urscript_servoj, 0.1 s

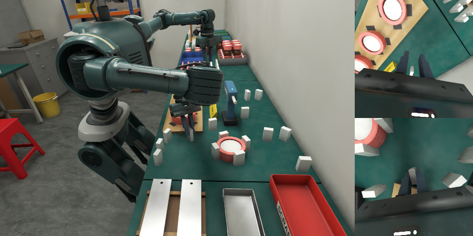R joints 86 16 -111 124 72 -95 -5, 299 -85 39, 16 -32 -93, -90 -45 -1, 13. L joints 112 78 -106 116 -83 92 -22, 382 359 186, 1 -1 -100, 87 50 1, 25. Torso joints 372. Base. Camera 351 -745 513, -12 84 -52, 99 9 -8
servoj([1.5032, 0.2720, -1.9332, 2.1682, 1.2585, -1.6585, -0.0820]) # right
rq_move(225) # right
servoj([1.9590, 1.3593, -1.8479, 2.0215, -1.4521, 1.6090, -0.3916]) # left
rq_move(197) # left
set_torso([0.372])
set_base([0.000, 0.000, 0.0000])

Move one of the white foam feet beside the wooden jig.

servoj([1.5036, 0.2737, -1.9335, 2.1685, 1.2584, -1.6583, -0.0834]) # right
rq_move(227) # right
